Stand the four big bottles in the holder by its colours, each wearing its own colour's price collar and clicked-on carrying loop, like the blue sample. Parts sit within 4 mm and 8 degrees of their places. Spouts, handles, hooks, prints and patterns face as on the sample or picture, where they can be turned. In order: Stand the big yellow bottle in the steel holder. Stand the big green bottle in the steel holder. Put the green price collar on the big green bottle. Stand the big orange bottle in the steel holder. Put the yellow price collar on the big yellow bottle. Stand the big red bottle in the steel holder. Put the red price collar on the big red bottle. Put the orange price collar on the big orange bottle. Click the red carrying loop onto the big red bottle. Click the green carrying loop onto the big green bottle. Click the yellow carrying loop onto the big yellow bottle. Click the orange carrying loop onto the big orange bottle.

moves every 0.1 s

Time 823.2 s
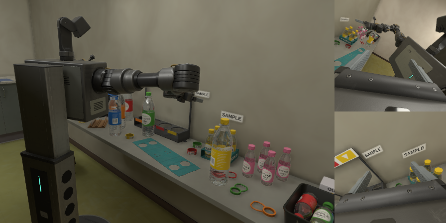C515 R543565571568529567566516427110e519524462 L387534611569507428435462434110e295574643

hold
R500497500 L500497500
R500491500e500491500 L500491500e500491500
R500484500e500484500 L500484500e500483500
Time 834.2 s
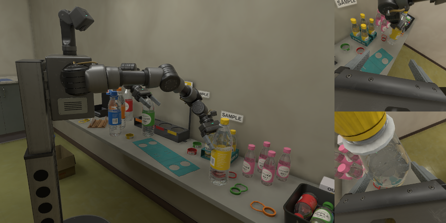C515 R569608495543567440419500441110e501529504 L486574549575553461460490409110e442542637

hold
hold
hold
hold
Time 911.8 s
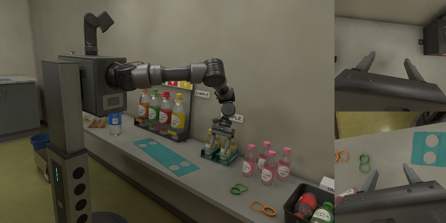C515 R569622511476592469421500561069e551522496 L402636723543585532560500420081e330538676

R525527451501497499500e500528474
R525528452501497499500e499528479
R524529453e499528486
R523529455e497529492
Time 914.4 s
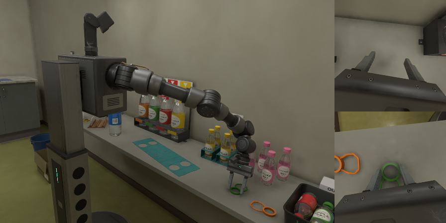C515 R584654474479593470418500557049e548554491 L402636723543585532560500420081e330538676

hold
R497492506500496500500 L498493506501497499500
R493484514500491500500 L497486512502495498500
R484480528501483500500 L495479514501494499500
R476481539501477500500 L493478512499494501500
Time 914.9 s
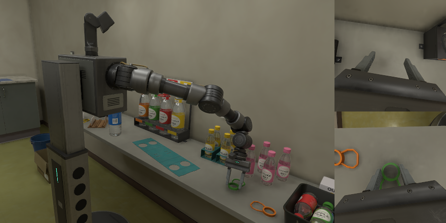C515 R582650479482593467412500547049e549547486 L402632727542584535564500423081e329537676

R472483548501474499500 L495482509499495502500
R470484552501472500500 L497489505498496502500
R469484554501471501500e503485513 L499496502
R469484555500471501500e503487522
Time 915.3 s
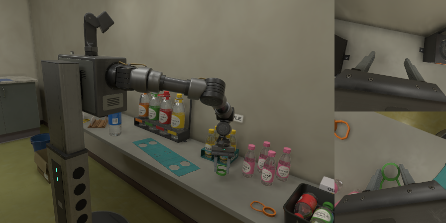C515 R571643500496594465401500511049e550539485 L400626729538585535568500427081e329534676

R468483554500471500500e503490527
R467483553500471500500e502492531
R467482552500471501500e501486539
R467481551500472501500e500481546
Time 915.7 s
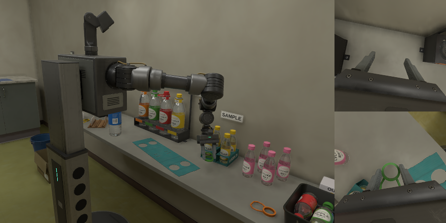C515 R560636521511594466404500471049e551535497 L400626729538585535568500427081e329533676

R466480551500471501500e497475551 L500500500e498502499
R464479550500471500500e493476552 Le498501499
R463476551500471500500e489476554
R463477549500472500500e484474556
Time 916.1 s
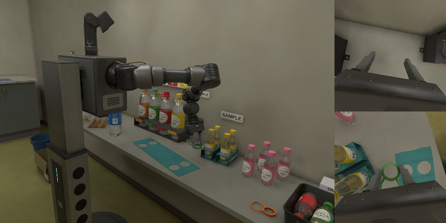C515 R547628542523594473423500436049e550526518 L400626729538585535568500427081e329534676

R464476548500472500500e481474553
R463475548500471500500e476471553
R462475547499471500500e472470551
R461475548499471500500e469471549
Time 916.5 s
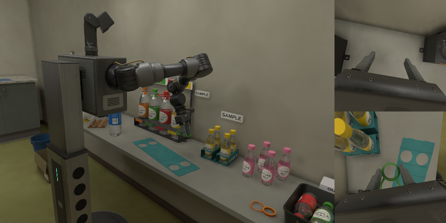C515 R533618562532593484453500412049e542515540 L400626729538585535568500427081e329534676

R460477548499471500500e468478544
R461478548500472499500e468482539
R466484541500476499500e473488531
R471490534500481500500e473487527
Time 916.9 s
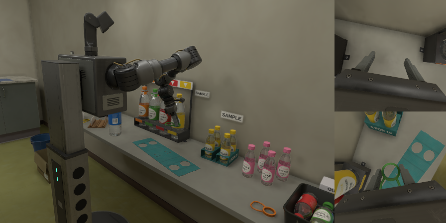C515 R519610581537593496489500401049e530507556 L400626729538585535568500427081e329534676

R481498523500489500500e477489521
R489503513501494500500e484494514
R495504506
hold
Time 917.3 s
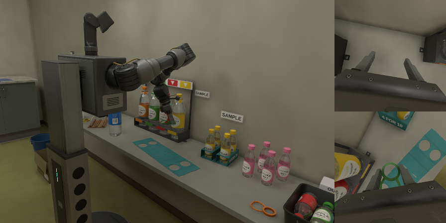C515 R513610588537593500500500400049e524504563 L400626729538585535568500427081e329534676

hold
hold
hold
B500500505
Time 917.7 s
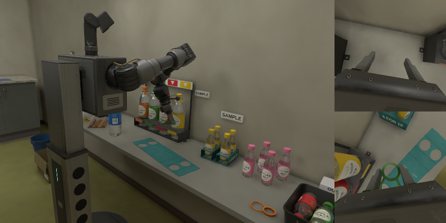C515 R513610588537593500500500400049e524504563 L400626729538585535568500427081e329534676

B500500517
L499500500 B500500535
L497500500 B500500551
R497499501 B500500560
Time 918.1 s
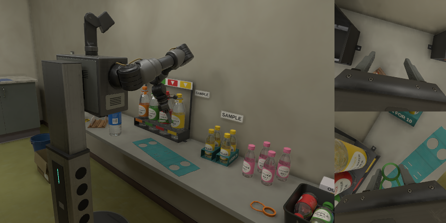C515 R508610598537593504510500400049e520504574 L382626729534585539575500433081e316534669

L497500500 B500500563
B500500559
L501499499 B500500549
B500500532
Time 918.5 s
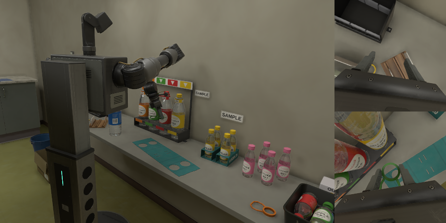C515 R493610617536593510527500404049e510504596 L346626723528585544585500447081e292534653

L503499500 B500500514
R503500499 L504499501
hold
L501500500
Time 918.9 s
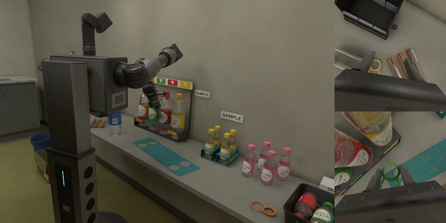C515 R491610619536593511529500404049e509504598 L342626722526585545586500449081e290534650

R499500500
hold
hold
hold
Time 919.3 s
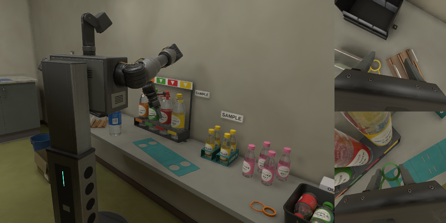C515 R491610619536593511529500404049e509504598 L342626722526585545586500449081e290534650

hold
R500488500500499500500 L493502498499498500488
R499474501500497499500 L484505496499495501500
R497459503501493498500 L474511494498491501500
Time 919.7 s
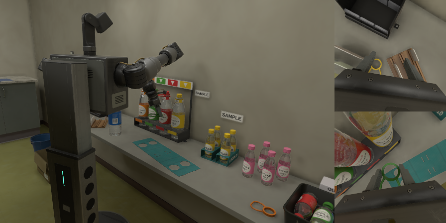C515 R492606619536593512531500405049e509501597 L340627722525586545588500452071e289534650

R495450506501488497500 L470516493498487501500
R491445511501485497500e493455481 L470524493499485501500
R487444517501484498500e489454480 L476530493500485500500
R482446524501484498500e480453480 L484531495500487500500
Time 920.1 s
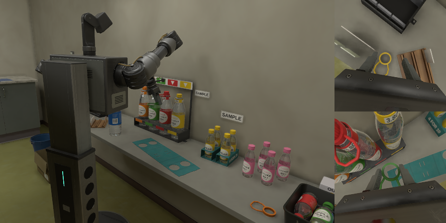C515 R489588622536591519545500411049e506484590 L330634720516587547594500467069e287538648

R479450531501483499500e479460482 L492528498501491500500
R479457540501483499500e482473488 L497521500501495500500
R483464548500483500500e488487496 L499514500
R489473555500483501500e493501504 L501507500
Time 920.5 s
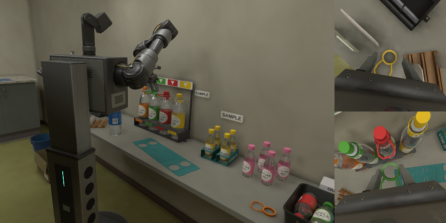C515 R481567639532591528566500425049e499472586 L326645719511586549597500478069e289543649

R494480559499483501500e495509510
R498488560499484502500e492514514
R499492560499484502500
R500496555499486501500
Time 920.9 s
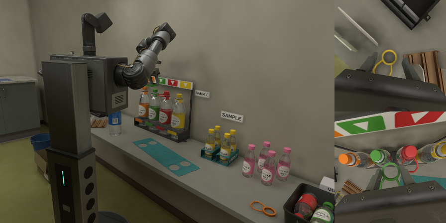C515 R480561662523592532581500442049e495477591 L326646719511587549597500478069e289543649

R501499547499488501500
R501503535499492501500
R502506525
R502507514
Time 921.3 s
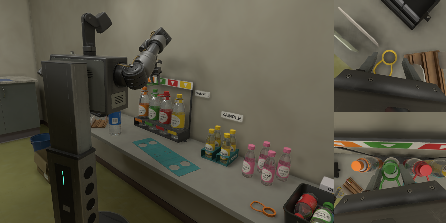C515 R481561677518593533588500452049e489483597 L326646719511587549597500478069e289543649

R501506507
hold
R500501500
hold
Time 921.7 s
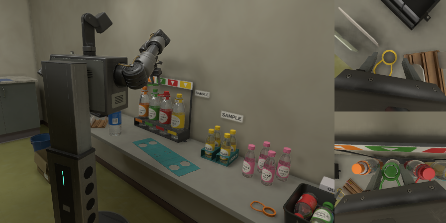C515 R481563679518593533588500452049e488485599 L326646719511587549597500477069e289543649

hold
hold
R498507498 L501507502
R497513497 L501514503500499500500
R497516497 L501517504
